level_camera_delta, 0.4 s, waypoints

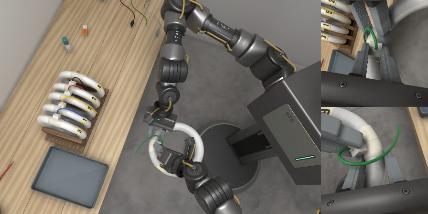R 63 918 178, -14 78 -61, -93 12 36, 32. L 76 892 144, -48 68 55, 75 65 -15, 20. Camera 1141, 9 95 31, 100 -9 0

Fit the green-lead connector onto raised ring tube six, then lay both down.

R499501501501501500469 L499501500500500500480
